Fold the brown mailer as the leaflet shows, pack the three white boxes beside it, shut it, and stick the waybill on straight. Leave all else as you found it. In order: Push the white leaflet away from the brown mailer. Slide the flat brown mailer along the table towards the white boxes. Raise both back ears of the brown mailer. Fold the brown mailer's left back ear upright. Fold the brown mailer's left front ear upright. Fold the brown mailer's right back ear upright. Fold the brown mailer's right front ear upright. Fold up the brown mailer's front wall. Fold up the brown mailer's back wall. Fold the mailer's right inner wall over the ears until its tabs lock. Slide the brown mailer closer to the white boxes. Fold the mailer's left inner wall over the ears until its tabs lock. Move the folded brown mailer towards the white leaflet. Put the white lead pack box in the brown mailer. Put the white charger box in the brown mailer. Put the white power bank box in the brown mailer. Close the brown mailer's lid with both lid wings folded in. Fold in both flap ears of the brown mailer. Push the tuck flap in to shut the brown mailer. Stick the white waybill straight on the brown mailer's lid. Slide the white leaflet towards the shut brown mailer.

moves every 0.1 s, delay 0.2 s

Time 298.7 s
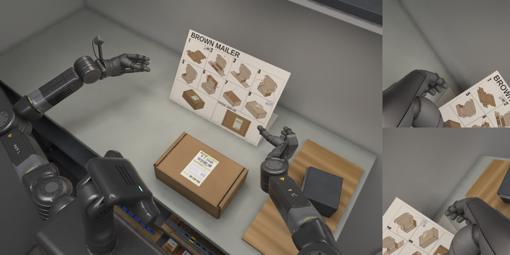C552 R567695398473525593592534518080t515499624i521594626m504594625r488595622l473595607e560644279 L460695474597525505514465407080t515500625i521406625m504406625r488405622l472404606e357698403

hold
hold
hold
hold
hold
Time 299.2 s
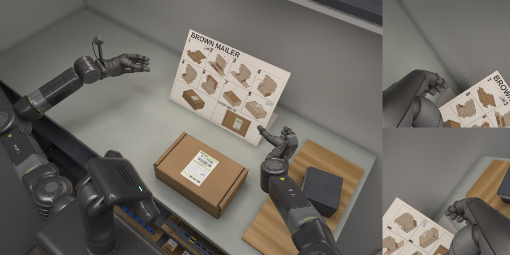C552 R567695398473525593592534518080t515499624i521594626m504594625r488595622l473595607e560644279 L460695474597525505514465407080t515500625i521406625m504406625r488405622l472404606e357698403

hold
hold
hold
hold
hold
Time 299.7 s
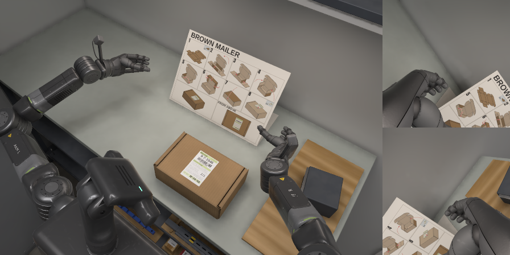C552 R567695398473525593592534518080t515499624i521594626m504594625r488595622l473595607e560644279 L460695474597525505514465407080t515500625i521406625m504406625r488405622l472404606e357698403

done
